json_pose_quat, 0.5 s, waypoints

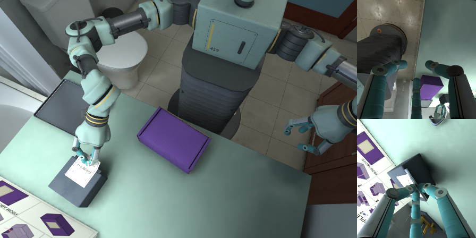R 668 -273 89, 64 -9 -76, -25 91 -32, 0, tips 0 -8 147, 8 5 146, -7 3 146. L 380 291 183, 5 -19 -98, 84 55 -6, 44, tips 0 30 147, 26 -16 147, -26 -15 146. Base. Camera 702 17 745, -38 -11 -92, -37 93 4
{"right": {"position": [0.668, -0.273, 0.089], "rotation": [0.326, -0.177, 0.922, -0.113], "gripper": 0.000, "thumb": [0.000, -0.008, 0.147], "index": [0.008, 0.005, 0.146], "middle": [-0.007, 0.003, 0.146]}, "left": {"position": [0.380, 0.291, 0.183], "rotation": [0.068, 0.471, 0.877, -0.070], "gripper": 0.044, "thumb": [0.000, 0.030, 0.147], "index": [0.026, -0.016, 0.147], "middle": [-0.026, -0.015, 0.146]}, "base": [0.000, 0.000, 0.000]}

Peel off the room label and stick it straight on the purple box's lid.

{"right": {"position": [0.668, -0.273, 0.103], "rotation": [0.322, -0.177, 0.923, -0.111], "thumb": [0.000, 0.000, 0.143], "index": [-0.001, -0.001, 0.141], "middle": [0.001, -0.001, 0.142]}, "left": {"rotation": [0.069, 0.472, 0.876, -0.070], "gripper": 0.045, "index": [0.027, -0.015, 0.147], "middle": [-0.027, -0.015, 0.147]}}
